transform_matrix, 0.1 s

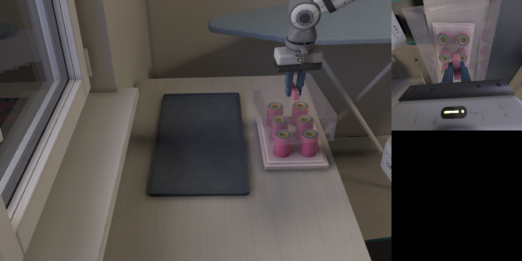R 430 -138 198, 0 -8 -100, 100 -3 1, 15. Camera 796 889 821, -8 -82 -57, -99 13 -4
matrix: 0.031 1.000 0.004 0.430 0.996 -0.031 -0.083 -0.138 -0.083 0.006 -0.997 0.198; gripper: 0.015

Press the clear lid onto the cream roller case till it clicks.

matrix: 0.118 0.993 -0.006 0.419 0.989 -0.118 -0.089 -0.161 -0.089 0.005 -0.996 0.196; gripper: 0.010
